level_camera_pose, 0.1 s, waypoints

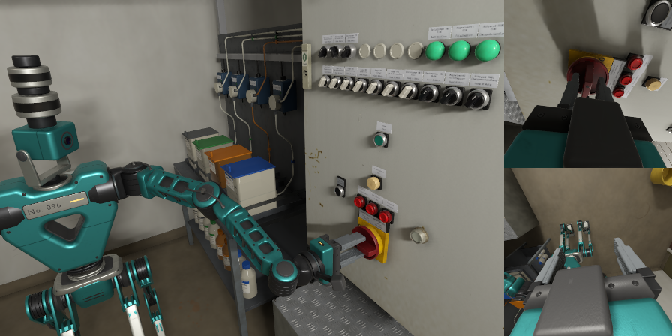R -661 215 417, 0 100 0, -90 0 -45, 94. L 213 480 621, 90 0 44, 0 -100 0, 34. Camera 1489, -3 38 92, 100 9 0
R335554354500600500410500455094 L553620405590500544500400500034

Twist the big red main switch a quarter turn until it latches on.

L553620405590501544501400499000
